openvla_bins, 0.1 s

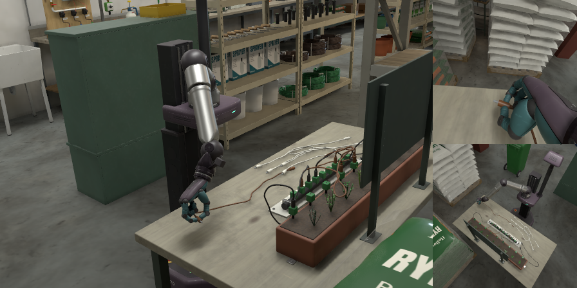R -56 248 1427, 25 97 0, -88 23 -42, 0, tips 17 36 106, 19 57 108, 7 45 63, -10 43 56, -22 42 51. Base. Camera 845, -6 -92 -38

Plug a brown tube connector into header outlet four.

137 116 133 125 118 124 0 128 128 128 128 128 128 128 128 128 128 128 128 128 128 128 128 128 128
